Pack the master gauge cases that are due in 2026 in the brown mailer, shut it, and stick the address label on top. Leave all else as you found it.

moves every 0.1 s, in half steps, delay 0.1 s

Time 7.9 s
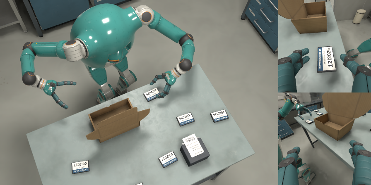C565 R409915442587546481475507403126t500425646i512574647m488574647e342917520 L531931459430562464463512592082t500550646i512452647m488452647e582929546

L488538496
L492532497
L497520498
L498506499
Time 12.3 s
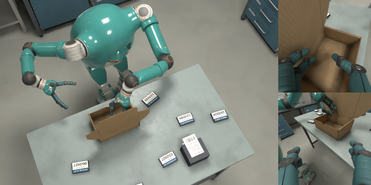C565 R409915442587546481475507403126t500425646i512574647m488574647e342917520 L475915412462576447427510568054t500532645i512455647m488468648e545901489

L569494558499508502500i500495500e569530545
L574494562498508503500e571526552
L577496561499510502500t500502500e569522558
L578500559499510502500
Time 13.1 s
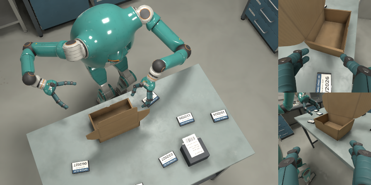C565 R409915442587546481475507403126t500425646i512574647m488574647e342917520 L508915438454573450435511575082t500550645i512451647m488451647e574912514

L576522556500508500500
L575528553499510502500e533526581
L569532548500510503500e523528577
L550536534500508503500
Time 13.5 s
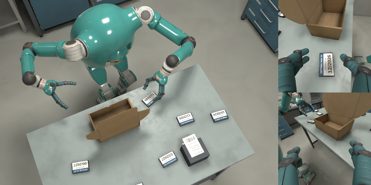C565 R409915442587546481475507403126t500425646i512574647m488574647e342917520 L525921450450572452440511580082t500550645i512451647m488451647e584917532

L529534518499506502500
L512522507500504500500
hold
hold
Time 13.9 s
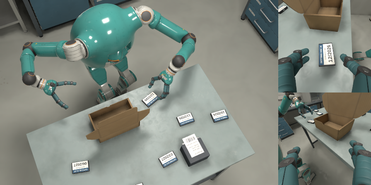C565 R409915442587546481475507403126t500425646i512574647m488574647e342917520 L530926454447572454444511582082t500550645i512451647m488451647e585921542

hold
L484520491
L471542482
R500500500 L474548481500502500500
L482544487
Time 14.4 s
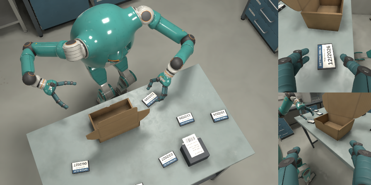C565 R409915442586547481475507403126t500425646i512574647m488574647e342917520 L527931452447572454444511582082t500550645i512451647m488451647e584923540

L488538493
L492530494
L497518498
hold
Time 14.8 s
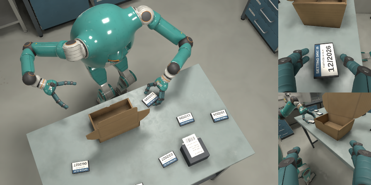C565 R409915443586546481475507403126t500425646i512574647m488574647e342917520 L524939450447572455444511582082t500550645i512451647m488451647e581927539

hold
Lt500499500m500512500
Lm500508502
Lt500485500
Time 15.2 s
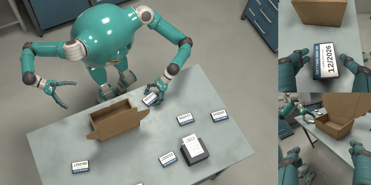C565 R409915442586546481475507403126t500425646i512574647m488574647e342917520 L524940450447572455444511582079t500550645i512451647m488456647e581928540

Lm500505502
L501502498m500507501
Lt500493500m500508501
Lt500495500m500509501
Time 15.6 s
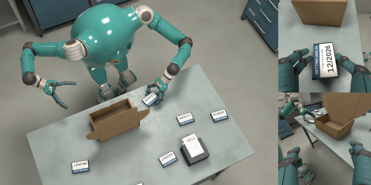C565 R409915442587546481475507403126t500425646i512574647m488574647e342917520 L524940450447572455444511582063t500536645i512451647m488461649e581928540

Lt500494499m500508500
Lt500492499
Lt500491499
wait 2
L500480500m499509500
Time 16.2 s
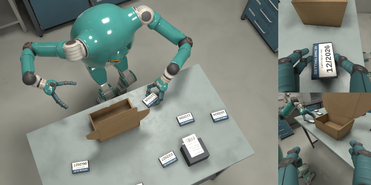C565 R409915443587546481475507403126t500425646i512574647m488574647e342917520 L524940450447572454444511582060t500533646i512451647m488461650e581928540

L498456499m499509500
L494434495500496500500m499510499
L486428492501492498500m499510499
L467428478504486498500m499510499
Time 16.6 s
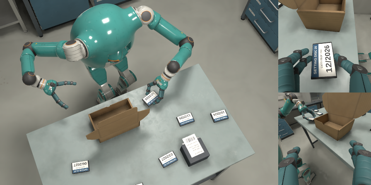C565 R409915442586546481475507403126t500425646i512574647m488574647e342917520 L524932449448572454443511582059t500532646i512451647m488460650e582924537

L447434461505482496500
L434444452504482495500
L428454450504480495500e455462410
L423464449504480498500
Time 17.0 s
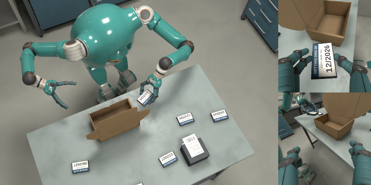C565 R409915442586547481475507403126t500425646i512574647m488574647e342917520 L513918442456575451434510575059t500532646i512451647m488460650e579913521

L423472446504482498500
L423476443502482497500
L421480442502482497500
L422486441504482498500
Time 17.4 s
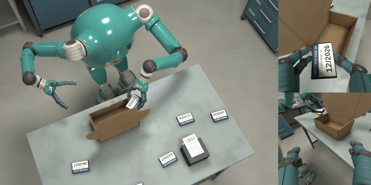C565 R409915442586547481475507403126t500425646i512574647m488574647e342917520 L496911430465577447424510565059t500532646i512451647m488460650e565905502

L423492439504482498500
L426502438505480496500e412470448
L432512440505480496500e412478458
L452524457504484498500
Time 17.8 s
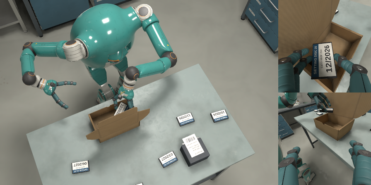C565 R409915442586547481475507403126t500425646i512574647m488574647e342917520 L480910416475580446416509553059t500532646i512451647m488460650e547896489

L473530476503490500500
L490522490
hold
L502500501
